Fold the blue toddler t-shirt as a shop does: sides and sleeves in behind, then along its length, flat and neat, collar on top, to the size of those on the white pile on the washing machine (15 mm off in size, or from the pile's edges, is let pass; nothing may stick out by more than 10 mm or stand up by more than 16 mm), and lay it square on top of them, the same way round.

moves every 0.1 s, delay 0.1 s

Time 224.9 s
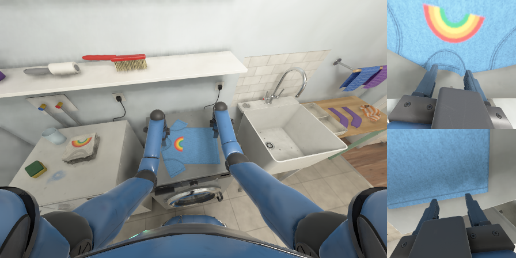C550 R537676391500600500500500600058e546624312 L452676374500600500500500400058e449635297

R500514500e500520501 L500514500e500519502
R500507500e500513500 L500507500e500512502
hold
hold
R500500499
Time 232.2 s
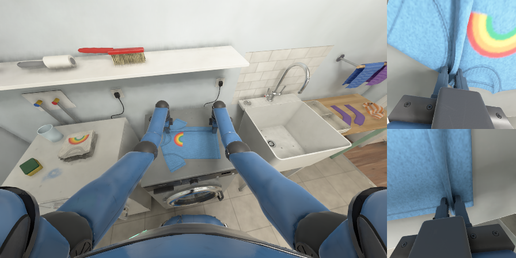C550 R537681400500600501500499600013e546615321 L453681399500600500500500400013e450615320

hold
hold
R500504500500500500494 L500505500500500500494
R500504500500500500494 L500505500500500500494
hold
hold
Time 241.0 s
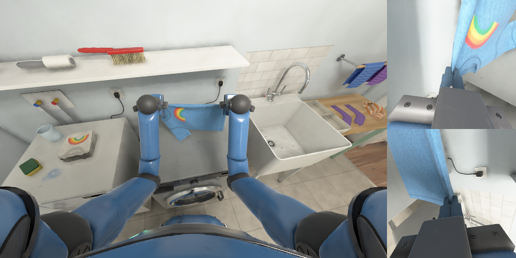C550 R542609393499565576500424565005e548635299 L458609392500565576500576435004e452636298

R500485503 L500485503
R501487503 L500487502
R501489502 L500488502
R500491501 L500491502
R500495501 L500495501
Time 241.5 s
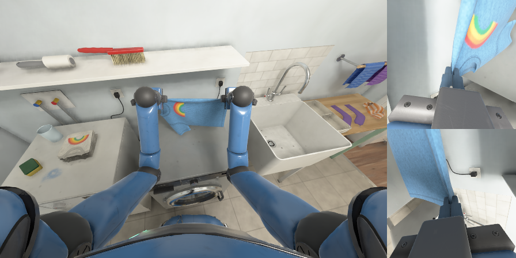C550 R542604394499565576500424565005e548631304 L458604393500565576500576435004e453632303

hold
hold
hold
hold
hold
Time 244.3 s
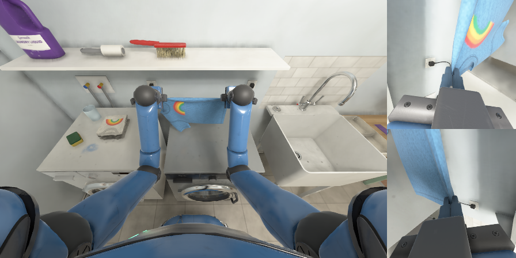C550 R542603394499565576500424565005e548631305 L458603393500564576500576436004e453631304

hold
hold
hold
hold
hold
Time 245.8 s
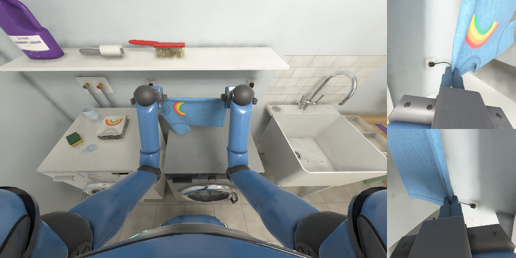C550 R542603394499565576500424565005e548631305 L458603393500565576500576435004e453631303

hold
hold
hold
hold
hold
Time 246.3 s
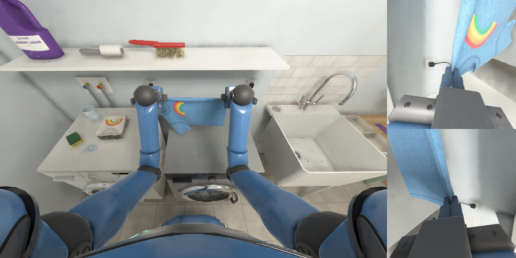C550 R542603394499565576500424565005e548631305 L458603393500565576500576435004e453631303

hold
hold
hold
hold
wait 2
R500499505503500500500 L500498505503500500500
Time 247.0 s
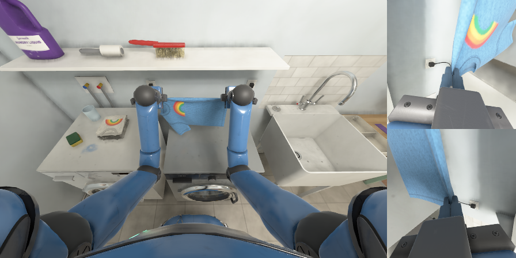C550 R542603394499565576500424565005e548631305 L458603393500565576500576435004e453631303

R499498511507501500500 L499497511506500500500
R499498517508501500500 L499498517507500500500
R499497522507500500500 L499497523507500500500
R500496526507500500500 L499496527507499500500
R500496528507500500500 L499496528507499500500
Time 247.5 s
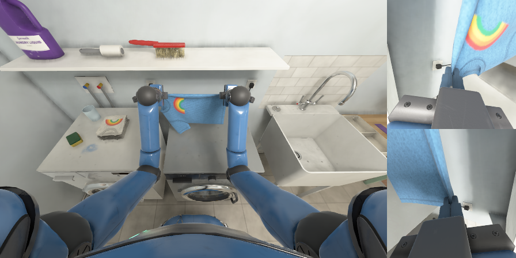C550 R542602404500555584500416555005e548631305 L457602404500555584500584445004e453631304

R499497528507500500500 L499497528507500500500
R499497526508500500500 L499497526508500500500
R499498521508500499500 L499497521508500500500
R500499515507500499500 L499498515507500500500
R500500507504500500500 L499500507
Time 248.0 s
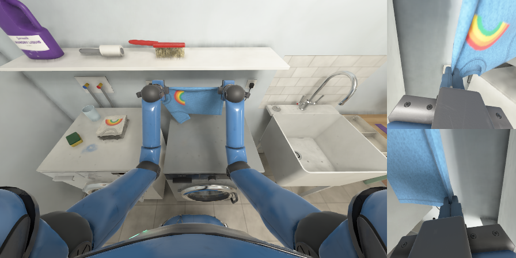C550 R541601418500543590500410543005e548630306 L457601417500543590500590457004e452630305

R500502500 L500503500
R500505490 L500505490
R500509480 L500509480
R500515471 L500516470
R500521464 L500521464
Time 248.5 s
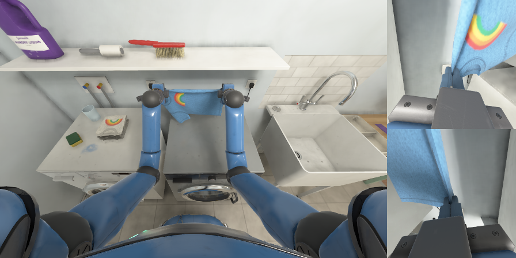C550 R541606410500542591500409542005e548635299 L457606409500543590500590457004e452635298

R500527461 L500526461
R500531461499500500500 L500530461499500500500
R500533462498500500500 L500534462498500500500
R500534463498500500500 L500535463498500500500
R500535463498500500500 L500535464
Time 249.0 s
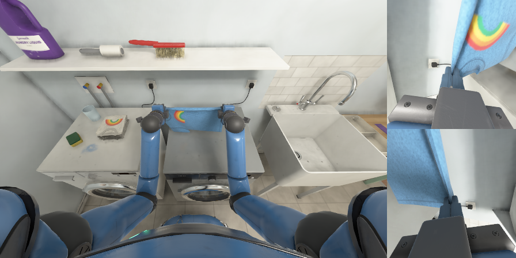C550 R541623389500544590500410544005e550647275 L457623388500544590500590456004e450647274

R500536463498500500500 L500535463498500500500
R500536463 L500536463
R500535464498500500500 L500536464498500500500
R500535465 L500535465
R501535466498500500500 L500535466498500500500
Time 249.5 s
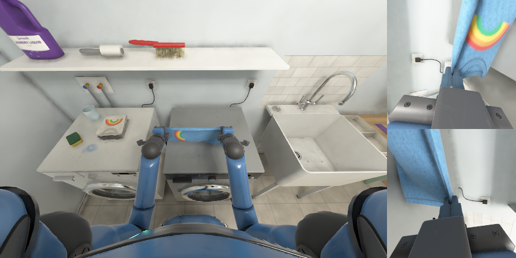C550 R541645367500547588500412547005e555651247 L457645366500547588500588453004e447651246

R500535466 L500534466498500500500
R500534467498500500500 L500533467498500500500
R500532469 L500532469
R500530471498500500500 L500531471498500500500
R500529473498500500500 L500529472498500500500
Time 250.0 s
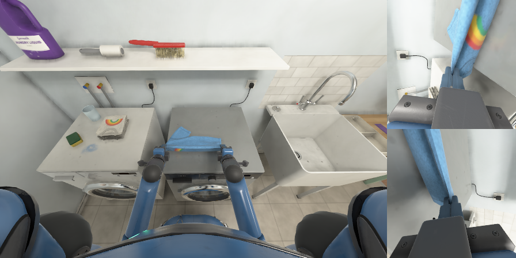C550 R542663350500551586500414551005e560648225 L458662349500550586500586450004e442648223

R500526474498500500500 L500526474498500500500
R500524476 L500524476498500500500
R500522478498500500500 L500522477498500500500
R500518480498500500500 L500519480498500500500
R500515482498500500500 L500515483
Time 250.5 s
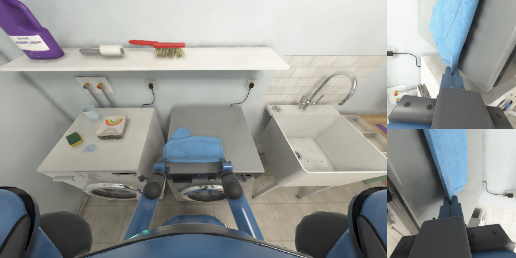C550 R542674337500553585500415553005e566643212 L458674337500553585500585447004e437643211

R500512486 L500511486498500500500
R500508489498500500500 L499508488
R500504492 L499504491498500500500
R500501494498500500500 L500502495498500500500
hold
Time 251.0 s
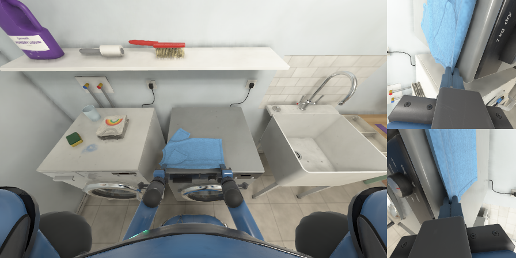C550 R542678332500556583500417556005e569641209 L458678332500556583500583444004e434641207

hold
L500500500
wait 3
R500500500
R499500501 L499500500
hold
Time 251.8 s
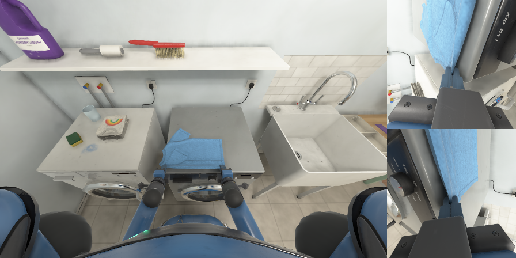C550 R541678332500556583500417556005e569641209 L457678332500556583500583444004e434641206

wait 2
R500499499500500500514 L500499500500500500514
R500498500 L500498500
R500498500 L500497500
hold
R500499498 L500499498
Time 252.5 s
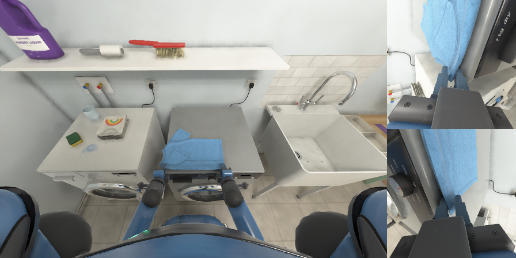C550 R541677332500556583500417556019e569641209 L457677332500556583500583444018e435641206

R500498497 L500498497
R500499494 L500498494
R500499491 L500499491
R500499488 L500499488
R500499487 L499499487
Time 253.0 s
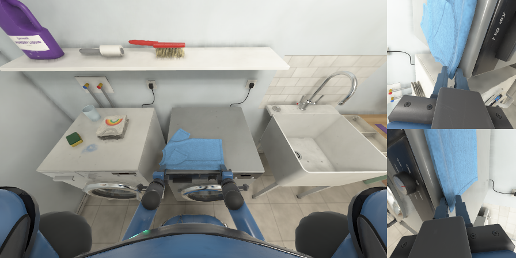C550 R541677328500556583500417556019e572639206 L457676328500556583500583444018e432639203

R500498487 L499498487
R500495489500500500504 L500495489500500500505
R500491492 L500491492
R500487495500500500509 L500487495500500500510
R500483498 L501483498
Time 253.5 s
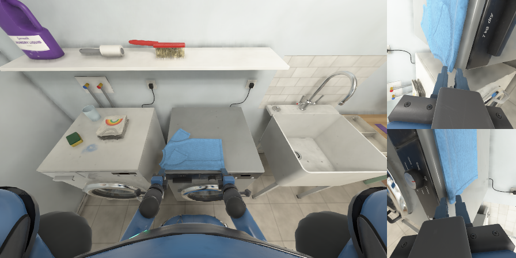C550 R541673323500556583500417556019e577636203 L457673322500556583500583444028e428635199

R500482501 L501482501
R500489501 L500489502
R500496501
hold
hold
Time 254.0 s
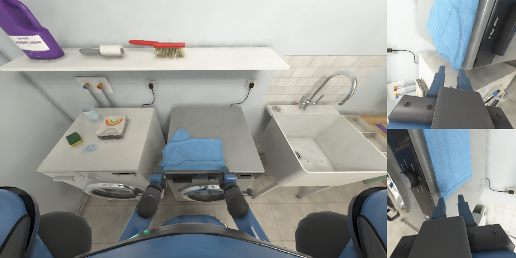C550 R541668323500556583500417556028e576636203 L457668322500556583500583444028e428636200

hold
hold
R500499505498500500500 L502498506498500500500
R500498509495500500500 L503497514495500500500
R500497513493500500500 L504497519493500500500
R501497516492500500503 L505497522492500500500
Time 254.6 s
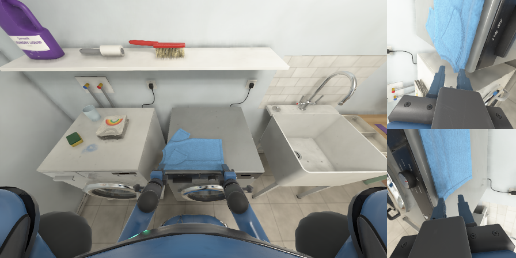C550 R542667328500562578500422562028e571640207 L459667329500562578500578438028e432640206

R501497518491500500500 L506497525491500500500
R501497519490500500500 L507497527490500500503
R501497521489500500500 L507496530489500501500
R501497522488501500500 L507497533488500501504
R501498524487500500500 L508498535487500500500
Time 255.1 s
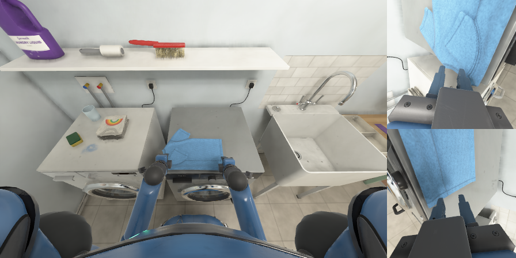C550 R542665338500575566500434575031e560649227 L462665343499575566500566425028e443650233

R501498525487500500500 L509498536486500500505
R501499526486500500500 L509499537486500500500
R501501526486500500503 L509500537486500500500
R501502525486500500500 L509502537486500500500
R502503525486501500504 L509503537486500500500
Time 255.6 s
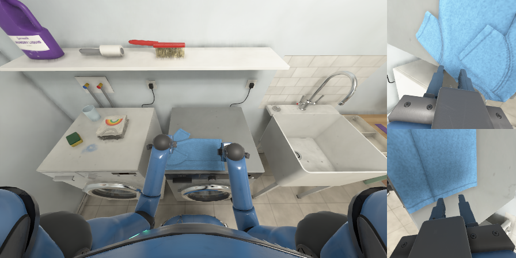C550 R542666352500590544500456590031e553651257 L467665364500590544500544410033e452649269

R502504525486501500500 L509504536486500500503
R501506524487500500500 L509506535487500500500
R501507523488500500500 L508507534488500500500
R501507522488500500500 L508507532488501500500
R501507520489500500500 L507507529489501500500
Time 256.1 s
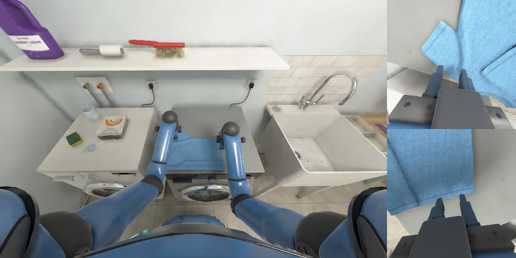C550 R543669365500598520500480598035e551645281 L471669383500598519499519402036e457636297

R501507518490500500503 L506507527490500500500
R500506516491500500500 L506506524491500500500
R500505515492500500500 L506505521492500500500
R501504512493500500500 L504505517494500500500
R501503510495500500500 L503504514495500500500
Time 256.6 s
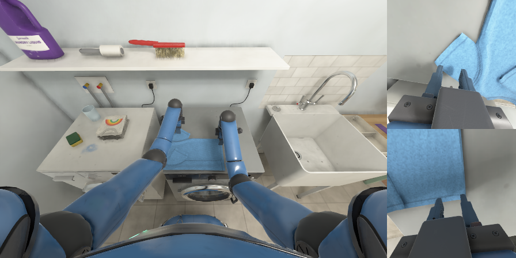C550 R543673374500600502500498600038e550637296 L474672396500600503499503400036e460618316

R500502505 L502502507
L501500502
hold
R500499500500500500500
hold
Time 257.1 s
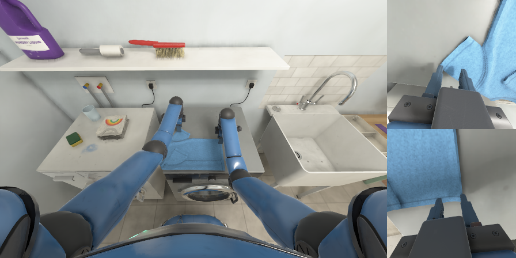C550 R543673376501600500500500600038e550636299 L475673399500600500499500400036e460613320

hold
R499503500 L500503500
R499506500 L500506500
R498508501500501501500 L501509500
R498510502 L501510500
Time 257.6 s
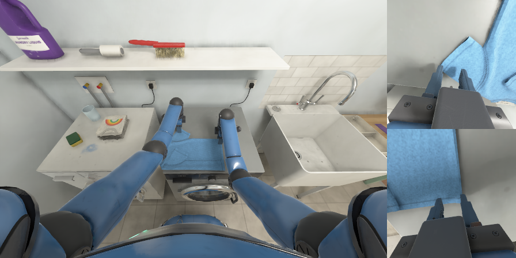C550 R543676376500600500501500600038e550636298 L475676399500600500499500400036e460613320

R498509502 L501510500
R499507501 L500508500
L500504500
hold
hold
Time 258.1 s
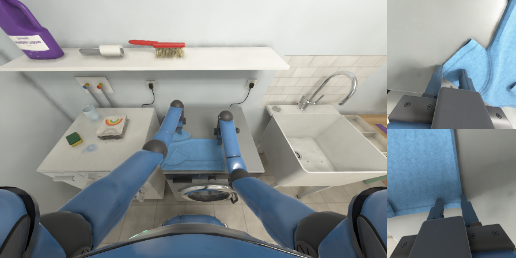C550 R542679376500600500501500600038e550636298 L475679399500600500499500400036e460613320

hold
R499501500 L500501500
R499503500 L500503500
R500503500 L500503500
R500503499 L500503500
R500503499 L500503500
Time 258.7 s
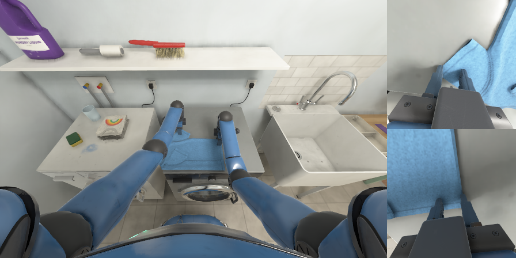C550 R542680377500600500501500600038e550636298 L475680399500600500499500400036e461612320

R500503500 L500503499
R500503500 L500504499
R500504500 L500504500
hold
hold
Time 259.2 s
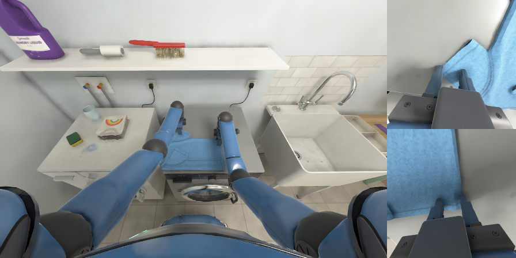C550 R542681377500600500501500600038e550636299 L475681399500600501499501400036e461612321

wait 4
L500503500
hold
hold
R500504500500500500490 L500503499499500500494
R500504498500500500490 L500504498
R500503497500500500490 L500504496500500500490
R500504496 L500503495
R500504496500500500490 L500504495499500500490
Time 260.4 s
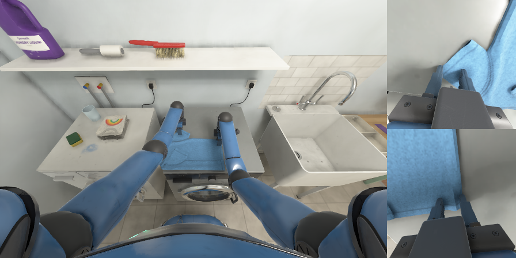C550 R542681376500600500501500600028e550637298 L475680398500600501499501400026e460614320

R500504496499500500490 L500504496499500500491
R500504496499500500490 L500504496499500501490
R500504496500500500490 L500504496500500501496
R500504495500500500490 L500504495500500500492
R500504494500500500491 L500504494499500500493
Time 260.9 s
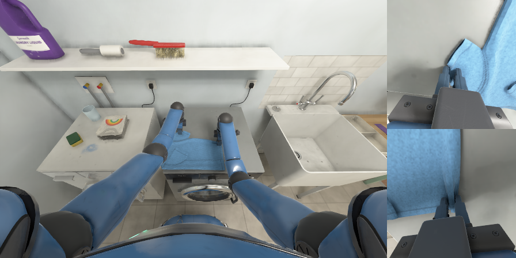C550 R542681374500600500501500600018e550638296 L476681396500600501499501400007e460617318

R500503495499500500491 L499505495
R500503498499500500495 L500505497499500500495
L500504498
hold
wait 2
R500503499501499501490 L500502496500499500500
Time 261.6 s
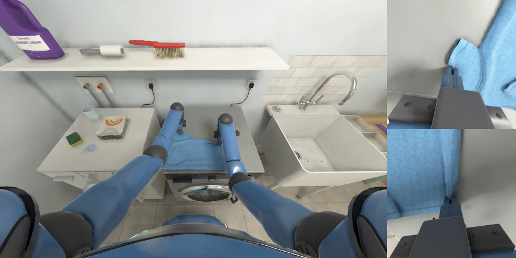C550 R542681373500600500501500600004e550638295 L475681395500600500499500400003e460618317

R500502499 L499498493
R500501499501500500500 L500494492
R500500498 L500491492
R500499498501500500500 L500490490501500500500
R500498498 L500489489
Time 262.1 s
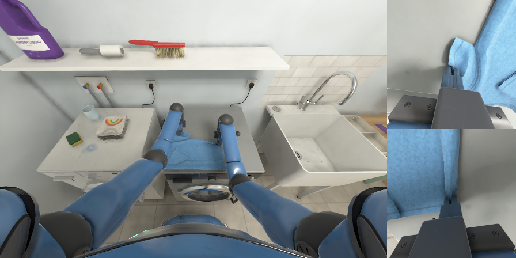C550 R542680372500600501501499600003e550639293 L475677391500600501500501400003e460623311

R500496497502500500500 L500488489501500500500
R500496497 L500487488501500500500
R500496497501500500500 L500486487501500500500
R500496497501500500500 L500486486501500500500
R500496497502500500500 L500486486502500500500
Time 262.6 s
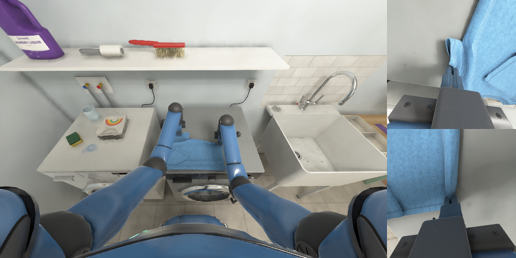C550 R542679371500600504501496600003e550640291 L475670385500600503500503400003e459629305

R500496497502500500500 L499486485
R500495496502500500500 L499484484501500501500
R500494496503500500500 L500483485503500500500
R500495495507500500500 L500484485506500500500
R500495495510500500500 L500485484510500500500
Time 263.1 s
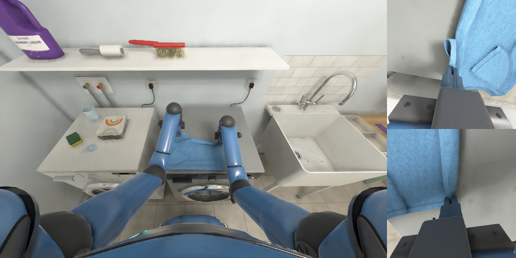C550 R542676368499599511501489599003e550643286 L475661375500599510500510401003e459635298

R500496494512500500500 L500488483511500500500
R500497495512500500500 L500493482512500500500
R500499495512500499500 L499498483512500500500
R500500495512500499500 L499503483512500500500
R500501495512500500500 L500507483512500500500
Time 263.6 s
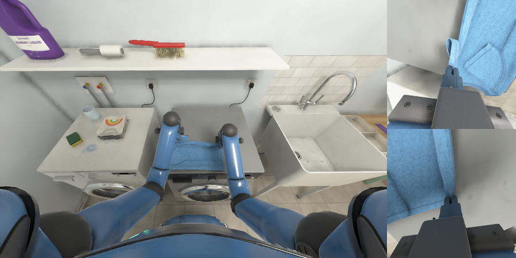C550 R542675366500595531500469595003e551648273 L475658367500595530500530405003e456644281

R500500495512500500500 L500509483512500499500
R500500495512500500500 L500511483512500499500
R500501496512500500500 L500512483511500500500
R500501496512500500500 L500511484511500500500
R500501496511500500500 L500511485511500500500
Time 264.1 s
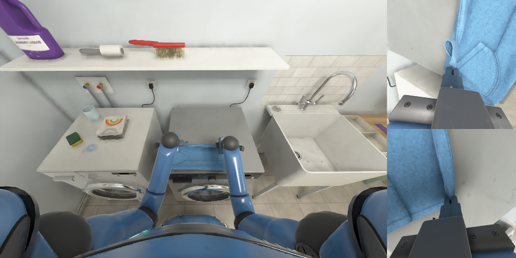C550 R542675364500586551501449586003e553651257 L475663358500586550500550414003e451650259

R500502497510500500500 L499511486511500500500
R500502497510500500500 L500512487510500500500
R500502497510500500500 L500512487509500500500
R500503498509500499500 L500512488509500500500
R500503498508500499500 L500511489508500499500
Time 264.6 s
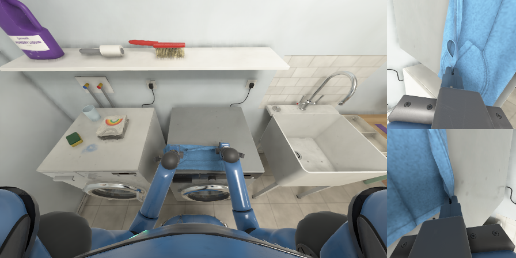C550 R542676362500575566501434575003e555651246 L475670350500575566500566425003e444651241

R499503498507500500500 L500511490507500499500
R500503498506500500500 L500510491506500500500
R500503498504500500500 L500510492504501500500
R500502499503500500500 L500509493502501500500
R500502499 L499507494501500500500
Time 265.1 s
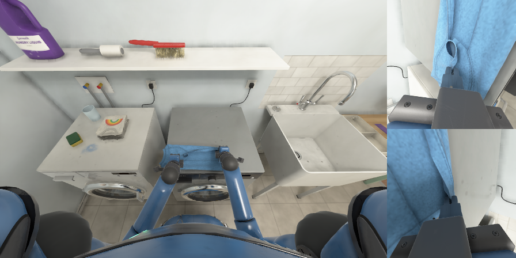C550 R542678361500567574500426567003e556651240 L475676345501568574500574432003e439650231

L500504496
hold
L500500500
hold
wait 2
R500500498 L500500499501500500500
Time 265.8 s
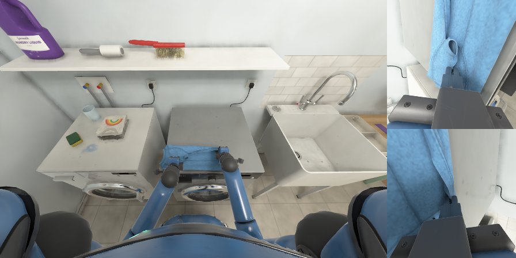C550 R542678361500567574500426567003e556651239 L475677344501567574500574433003e438649230

R500500496 L500500497
R500500495 L500500496
R500499496500501500511 L500499497500500501511
R500498498 L500498498
R500497499 L500497499
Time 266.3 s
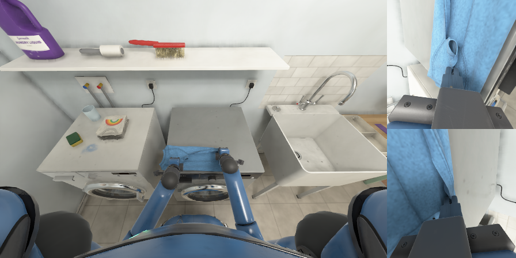C550 R542677359501567574501426567014e557651238 L475677342500567574499574433006e437649229

R500498499
R500499498 L500499499
R500500496497500500500 L500499496498500500500
R500500493494500501500 L500500493494500500500
R500501492490500501500 L500501492489500500500
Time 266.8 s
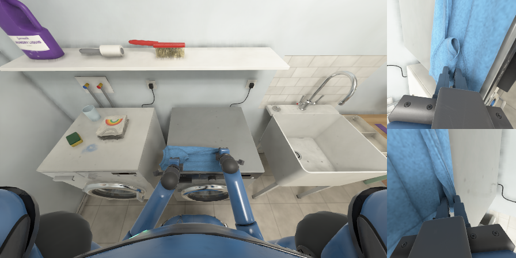C550 R542677356500572570501430572014e556651238 L475676340500572570499570428014e437649230

R500502492486500500500 L500501492486500500500
R500502491484500500500 L500502491484500500500
R500502490484500500500 L500501490484500500500
R501502490486500500500 L500500489486500500500
R500501490488500500500 L500500488488500500500
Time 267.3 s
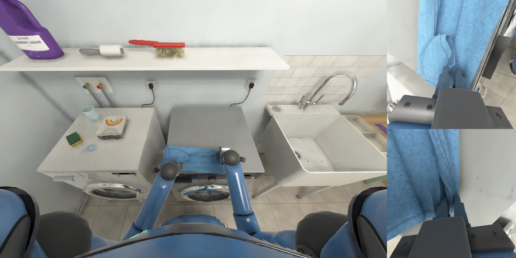C550 R542678351501588548501452588014e555651247 L475677334501588548499548412014e442651237

R500499489491500500500 L500498488491500500500
R500498490494500500505 L500496489494500501505
R500493492495500500500 L500493491495500501500
R500487494495500500512 L500488493495500500512
R500482497495500501500 L500483496495500500500
